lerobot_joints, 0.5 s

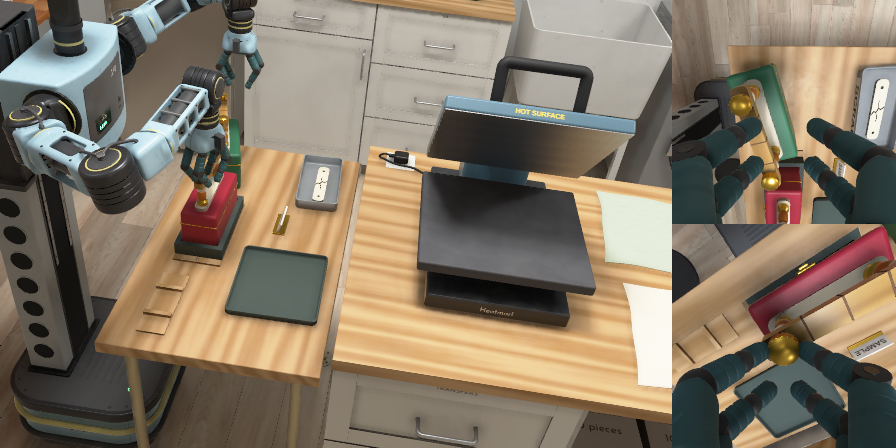R joints 99 41 -83 120 -77 98 -159, 374 -102 209, 0 0 -100, 51 86 0, 21, tips 18 -18 131, 19 18 131, -19 13 130, -19 -14 130. L joints 114 72 -88 124 -69 106 55, 361 267 261, 0 0 -100, 100 -1 0, 35, tips 18 26 131, 19 -25 131, -19 -25 131, -19 25 131. Torso joints 652. Base. Camera 736 -1334 1090, -4 79 -61, 99 12 9
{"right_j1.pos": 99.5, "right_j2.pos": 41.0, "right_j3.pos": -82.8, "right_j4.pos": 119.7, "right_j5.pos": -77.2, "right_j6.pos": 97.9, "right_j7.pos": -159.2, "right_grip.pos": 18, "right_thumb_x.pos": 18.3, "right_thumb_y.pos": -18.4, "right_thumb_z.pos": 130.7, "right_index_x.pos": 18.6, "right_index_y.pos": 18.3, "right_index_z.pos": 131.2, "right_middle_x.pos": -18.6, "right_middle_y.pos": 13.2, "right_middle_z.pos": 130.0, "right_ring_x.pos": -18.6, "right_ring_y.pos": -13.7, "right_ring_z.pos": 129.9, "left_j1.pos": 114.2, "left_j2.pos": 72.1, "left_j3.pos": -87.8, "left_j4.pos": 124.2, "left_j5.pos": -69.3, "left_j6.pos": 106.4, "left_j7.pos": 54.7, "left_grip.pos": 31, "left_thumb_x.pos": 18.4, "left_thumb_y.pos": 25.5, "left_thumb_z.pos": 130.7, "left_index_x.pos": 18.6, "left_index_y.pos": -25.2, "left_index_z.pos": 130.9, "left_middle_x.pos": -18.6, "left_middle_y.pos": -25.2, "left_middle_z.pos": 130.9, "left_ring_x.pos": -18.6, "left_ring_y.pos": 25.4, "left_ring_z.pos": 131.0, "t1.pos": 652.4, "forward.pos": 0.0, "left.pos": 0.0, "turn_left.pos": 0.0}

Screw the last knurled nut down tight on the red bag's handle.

{"right_j1.pos": 100.8, "right_j2.pos": 42.6, "right_j3.pos": -83.7, "right_j4.pos": 121.8, "right_j5.pos": -76.1, "right_j6.pos": 97.2, "right_j7.pos": -127.5, "right_grip.pos": 3, "right_thumb_x.pos": 18.3, "right_thumb_y.pos": 2.0, "right_thumb_z.pos": 121.8, "right_index_x.pos": 18.6, "right_index_y.pos": -13.8, "right_index_z.pos": 114.5, "right_middle_x.pos": -18.6, "right_middle_y.pos": -12.7, "right_middle_z.pos": 116.1, "right_ring_x.pos": -18.6, "right_ring_y.pos": 12.4, "right_ring_z.pos": 116.0, "left_j1.pos": 114.3, "left_j2.pos": 72.2, "left_j3.pos": -87.8, "left_j4.pos": 124.3, "left_j5.pos": -69.3, "left_j6.pos": 106.4, "left_j7.pos": 54.7, "left_grip.pos": 31, "left_thumb_x.pos": 18.4, "left_thumb_y.pos": 24.9, "left_thumb_z.pos": 130.6, "left_index_x.pos": 18.6, "left_index_y.pos": -25.3, "left_index_z.pos": 130.9, "left_middle_x.pos": -18.6, "left_middle_y.pos": -25.3, "left_middle_z.pos": 130.9, "left_ring_x.pos": -18.6, "left_ring_y.pos": 25.0, "left_ring_z.pos": 130.9, "t1.pos": 652.5, "forward.pos": -0.1, "left.pos": 0.0, "turn_left.pos": 0.0}
